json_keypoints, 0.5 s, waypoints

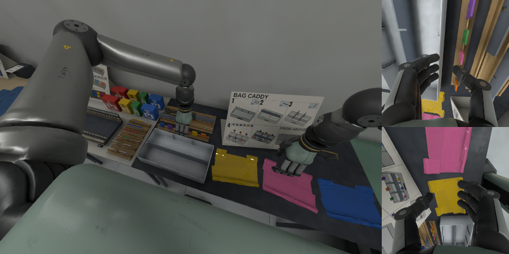R 401 -265 932, 0 0 -100, -100 0 0, 50, tips 0 -35 145, 23 33 146, 0 33 146, -23 33 146. L 477 164 856, -12 0 -99, 99 -2 -12, 26, tips 0 23 144, 23 -21 147, 0 -21 147, -23 -21 147. Base. Head 17 54. Camera 125 21 1421, 55 17 -82, 29 -96 0
{"right": {"points": [401.1, -264.6, 1051.6, 435.5, -265.0, 931.5, 365.9, -264.8, 931.7], "thumb": [0.0, -34.7, 144.9], "index": [23.0, 32.7, 146.4], "middle": [0.0, 32.7, 146.4], "ring": [-23.0, 32.7, 146.4]}, "left": {"points": [491.8, 163.4, 975.4, 499.8, 163.4, 853.5, 454.3, 164.4, 859.1], "thumb": [0.0, 23.0, 144.4], "index": [23.0, -20.6, 146.7], "middle": [0.0, -20.6, 146.7], "ring": [-23.0, -20.7, 146.6]}, "base": [0.0, 0.0, 0.000], "head": [0.299, 0.951]}

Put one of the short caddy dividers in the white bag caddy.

{"right": {"points": [400.5, -264.8, 1051.9, 435.1, -265.3, 931.8, 365.3, -265.1, 932.0], "thumb": [0.0, -35.2, 144.3], "index": [23.0, 32.6, 146.6], "middle": [0.0, 32.6, 146.6], "ring": [-23.0, 32.6, 146.6]}, "left": {"points": [639.8, 150.8, 968.9, 654.2, 151.1, 847.6, 608.1, 151.2, 850.9], "thumb": [0.0, 22.9, 144.3], "index": [23.0, -20.4, 146.4], "middle": [0.0, -20.4, 146.4], "ring": [-23.0, -20.6, 146.4]}, "base": [-0.1, 0.0, 0.000], "head": [0.296, 0.953]}
